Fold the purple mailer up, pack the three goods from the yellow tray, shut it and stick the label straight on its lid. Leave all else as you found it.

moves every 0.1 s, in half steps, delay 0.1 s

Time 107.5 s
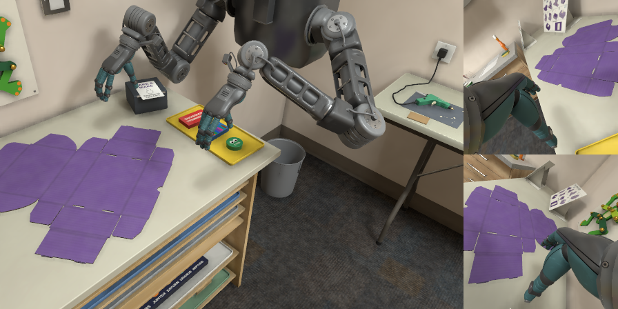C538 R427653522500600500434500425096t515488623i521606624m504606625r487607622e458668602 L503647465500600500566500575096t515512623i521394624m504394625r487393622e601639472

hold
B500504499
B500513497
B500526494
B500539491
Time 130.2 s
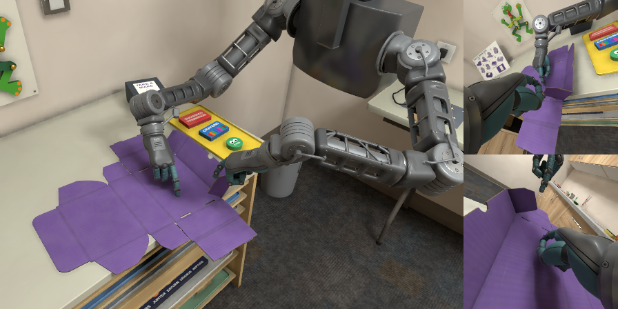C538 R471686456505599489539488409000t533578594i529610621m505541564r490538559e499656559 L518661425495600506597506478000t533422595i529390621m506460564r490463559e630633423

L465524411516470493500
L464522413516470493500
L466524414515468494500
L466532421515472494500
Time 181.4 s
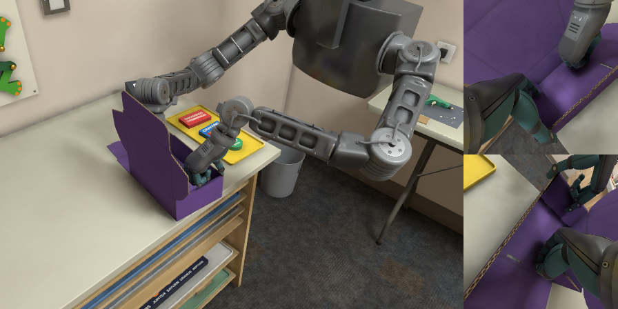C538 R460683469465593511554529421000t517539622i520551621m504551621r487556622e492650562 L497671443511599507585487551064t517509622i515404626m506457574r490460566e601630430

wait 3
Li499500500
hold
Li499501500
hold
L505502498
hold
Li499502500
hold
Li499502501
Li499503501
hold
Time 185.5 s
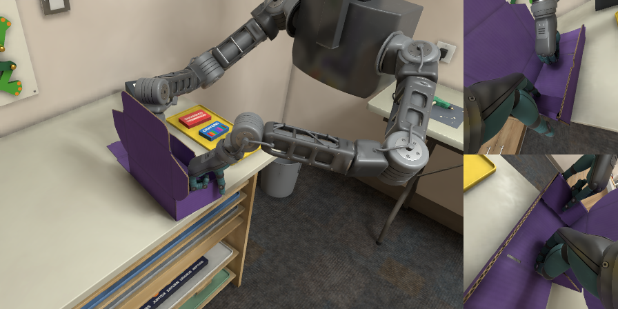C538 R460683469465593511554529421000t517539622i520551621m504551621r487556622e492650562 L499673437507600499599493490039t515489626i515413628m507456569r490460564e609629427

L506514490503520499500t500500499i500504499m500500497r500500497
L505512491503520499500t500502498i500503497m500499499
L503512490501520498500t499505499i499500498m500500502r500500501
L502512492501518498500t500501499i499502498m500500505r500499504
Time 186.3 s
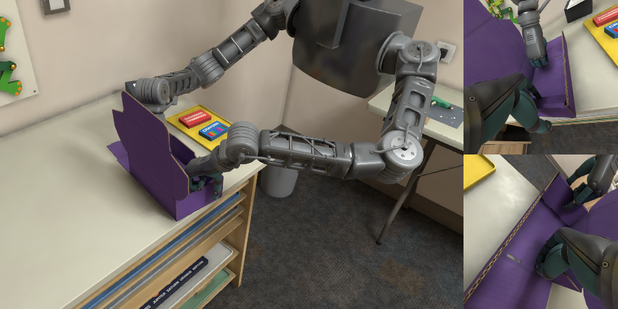C538 R460683469465593511554529421000t517539622i520551621m504551621r487556622e492650562 L497673435504600498592496462039t515490624i515415625m507457567r490460564e606630428

L502518497501518498500t500498500i500503500m499499507
L501518498501518498500i500501500m500499508e483496506
L501520498501520498500t500492500i501507500m500499506r500500499
L501520498501520498500m500499504r500500498
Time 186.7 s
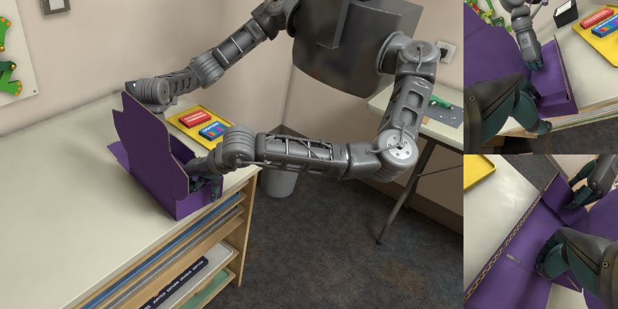C538 R460683469465593511554529421000t517539622i520551621m504551621r487556622e492650562 L496673434502600497587497450036t515488624i515416625m506458569r490460566e603629429

L501522498502520497500t500493500i500507500m500499503r500500497
L503520499502518497500t500494499i500507499m500499503r500499498
L503520499501516498500t500494499i500507499
L503520502501516498500t500494499i501507499r500500499
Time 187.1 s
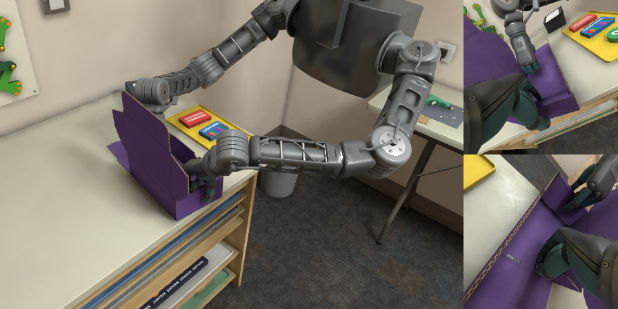C538 R460683469465593511554529421000t517539622i520551621m504551621r487556622e492650562 L495674434502600497580497440026t515480624i515422625m507457566r490460563e600629431

L503520502501516498500i501507500
L504518505502514497500t500496500i501507500
L505516503502514497500t500496500
L505516503501512498500t500493499i500505499
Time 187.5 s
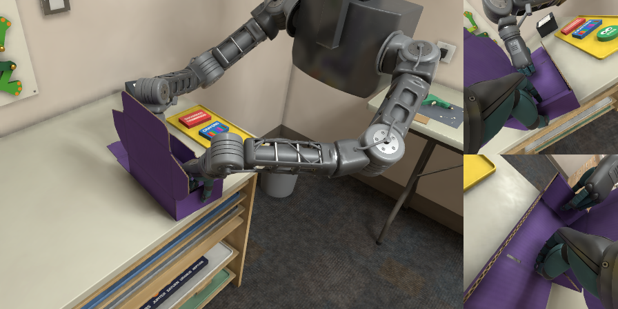C538 R460683469465593511554529421000t517539622i520551621m504551621r487556622e492650562 L494675435501600498573497431018t515476624i515428625m507456567r490460562e596629433

L507514504501508498500t501490498i501506499m500500502
Lt501488498i501506499
Lt501487497i501507499r500499499
Lt501486497i501507499m500501500
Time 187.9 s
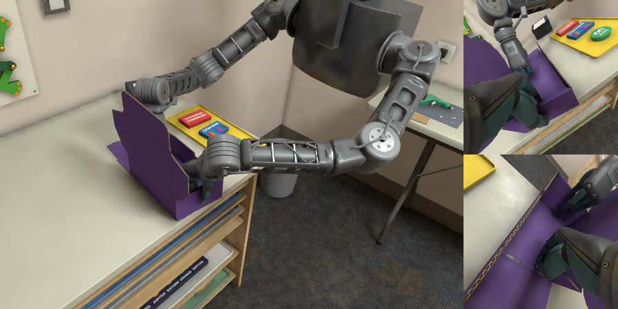C538 R460683469465593511554529421000t517539622i520551621m504551621r487556622e492650562 L494675435502600497569497428016t515475624i516432624m507456569r490459562e595628433

Lt501485497i501507499
Lt501484496i500507498r500500499
L505512503500500500500t501485496i500507498m500501499r500500498
L505510503493500492500t502484496i501507498m500500498
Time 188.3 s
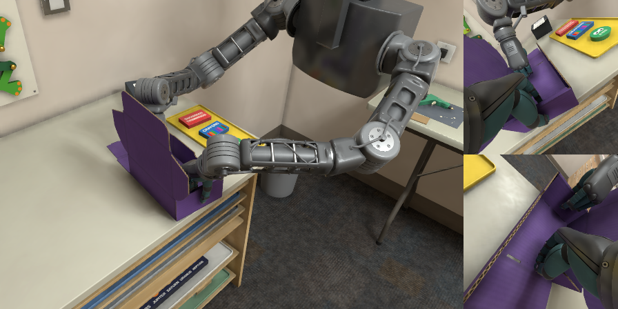C538 R460683469465593511554529421000t517539622i520551621m504551621r487556622e492650562 L494675435502600497569496428014t515474624i516435624m507455568r490459561e594628434

L505510503484500484500i501505499m500500498r500499497
L506510501478500478500t501488497i500502500m500500497
L509508500476500477500t501492498i500499500r500499498
L510508499476500477500t501496499i500499500m500500497r500499498
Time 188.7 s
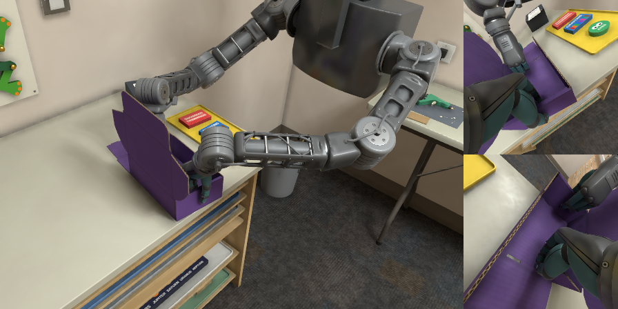C538 R460683469465593511554529421000t517539622i520551621m504551621r487556622e492650562 L494676434514598485568480429011t515471623i516435624m507455566r490458558e589624436

L512508495476500477500t501494499i500502500m500501498r500500499
L513510493476500477500t502485495i502514497m500501500r500500501
L514512492477498476500t502482494i502519495
L516514488477498476500i503520495m500500502
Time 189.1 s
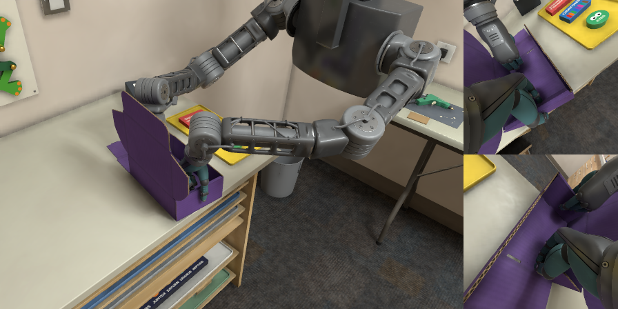C538 R460683469465593511554529421000t517539622i520551621m504551621r487556622e492650562 L495675434526592471563461433012t516469623i515430624m507455564r490457557e583620439

L518516485476498477500t502481494i503522494r500501501
L520518486476498477500t502480493i504524493
L520518486476498477500t501479493i503525493
L517516491480498479500t501481493i503524493m500500499r500500499
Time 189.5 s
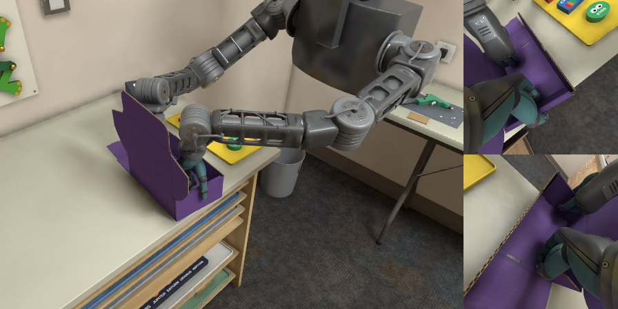C538 R460683469465593511554529421000t517539622i520551621m504551621r487556622e492650562 L495675433535586463560449438009t517467622i516431624m507455565r490458558e579618442

L511510497483500481500t501484494i503521493
Lt502481493i504523492
Lt502479492i504524491
Lt501477491i503525491r500499500
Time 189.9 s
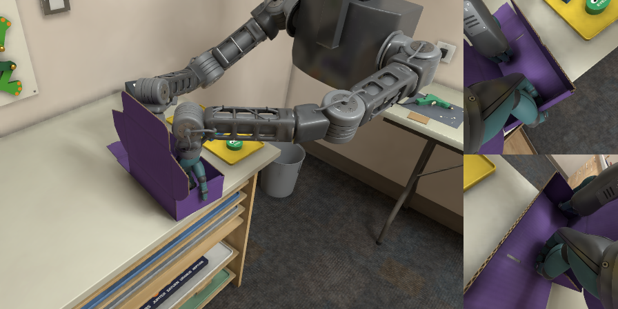C538 R460683469465593511554529421000t517539622i520551621m504551621r487556622e492650562 L496675432541580456555440442005t517466622i517436624m507455565r490458557e575616446

Lt500475490i502526490m500500499r500499499
Lt500475489i502527489
L514510496
L514510496493500492500t501474489i503528488m500500499
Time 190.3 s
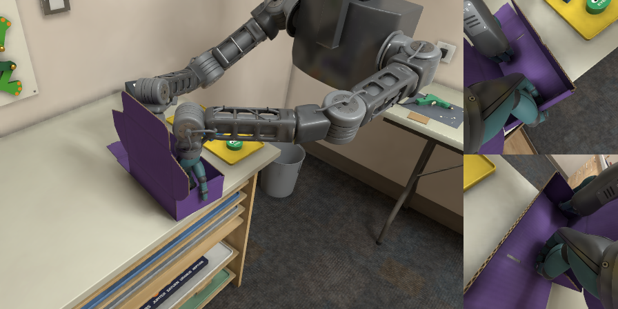C538 R460683469465593510554529421000t517539622i520551621m504551621r487556622e492650562 L496675432541580457556440442004t518464622i517435624m507455564r490457556e576616446

L511510497503500502500e510502490
L510510499517498514500e531510469
L508506502527498525500e544518458
L503502506531500527500t502480491i504527488
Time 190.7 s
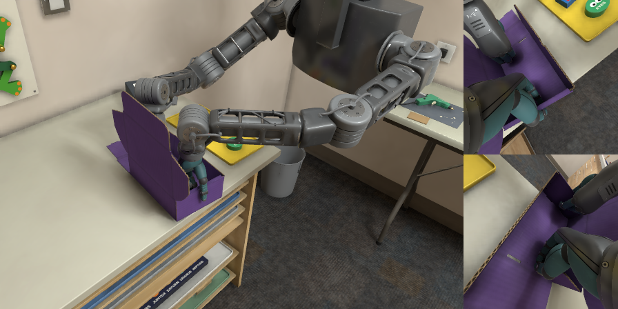C538 R460683469465593511554529421000t517539622i520551621m504551621r487556622e492650562 L496675432533588465561452437000t517460621i517438623m507455563r490457556e583619439

L502496505532496529500t503476489i504527488r500500499
L501494503532492532500t503473487i504524489
L503492499533492535500t503475489i503516493
L505492496535494536500t503477491i502510496m500501500
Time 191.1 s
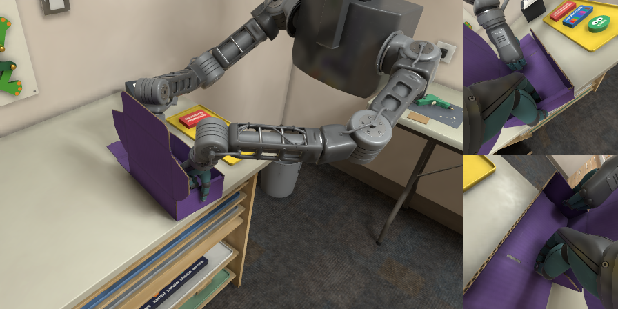C538 R460683469465593510554529421000t517539622i520551621m504551621r487556622e492650562 L495674433513598487570481432000t516465623i518447622m507454562r490457555e593625433

L507496495537496537500t502482494i500502500
L507502495535498536500t502488496i499498501
L506512497523500524500t501491497i498495501
L504520500t501494498i499494501
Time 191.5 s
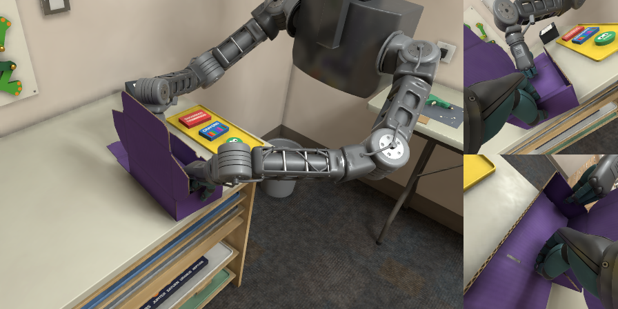C538 R460683469465593511554529421000t517539622i520551621m504551621r487556622e492650562 L495673433489599509572514432003t517467624i517445623m507454562r490457555e602634431

L503528502t498496499r500500501
L504534500t497501501i499496503m500503514r500503511
L506540501i499497502m499503517
L507544499m499501518
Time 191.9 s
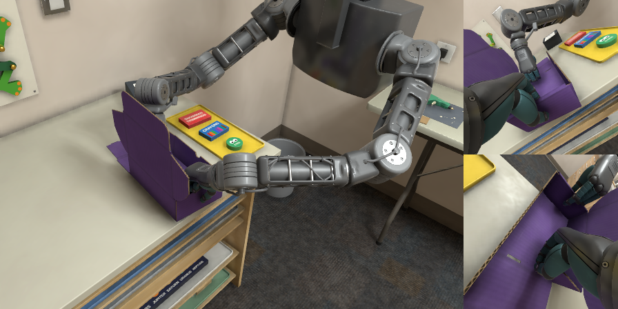C538 R460683469465593511554529421000t517539622i520551621m504551621r487556622e492650562 L495674433485598511571518432008t516470625i516438625m507456563r490460562e603634432

Lt498498500m499498517
Lm499497517
L508548502502500492500t499498500i500501500m499496515
Lt500498499m499495516
